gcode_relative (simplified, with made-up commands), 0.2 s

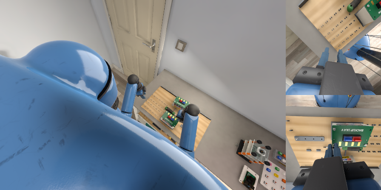R 415 -51 113, 0 0 -100, -21 98 0, 8. L 377 293 155, 20 -26 -95, -78 -62 0, 30. Base. Camera 79 43 874, 36 32 -88, 66 -75 0

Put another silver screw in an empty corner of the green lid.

T1 G91 G1 X-0.1 Y1.1 Z-1.5 A0.0 B0.0 C1.1 S0.0
